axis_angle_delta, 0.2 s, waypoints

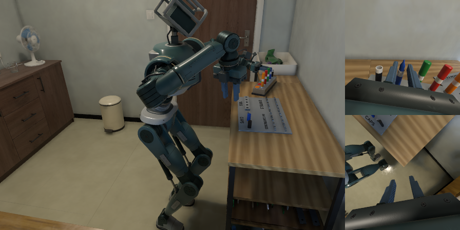R 369 -335 1112, 8 15 -99, 91 -42 1, 36. L 496 651 924, 96 -26 -10, -26 -97 0, 25. Base. Camera 488 -1220 1486, -33 83 -45, 93 35 -5

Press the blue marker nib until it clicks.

left position: -0.8 0.2 0.3; rotation: 0.33 0.91 0.26 0.1
